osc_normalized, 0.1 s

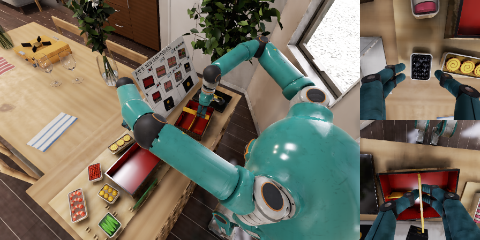R 440 -69 89, -2 5 -100, -26 96 5, 0, tips 0 -8 145, 12 9 147, -12 9 147. L 658 182 70, 0 -2 -100, -6 100 -2, 59, tips 0 39 145, 12 -38 146, -12 -38 147. Base. Camera 184 463 777, 36 -49 -79, -77 -64 4

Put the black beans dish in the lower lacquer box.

[0.002, 0.004, -0.013, -0.015, 0.048, -0.014, 1.00, 0.000, 0.039, -0.020, 0.000, -0.034, -0.021, 0.000, -0.028, -0.015, 0.000, 0.009, -0.031, 0.000, 0.000, 0.000, 0.05, 0.000, 0.000, 0.000, 0.000, 0.000, 0.000, 0.000, 0.000, 0.000, 0.000, 0.000, 0.000]
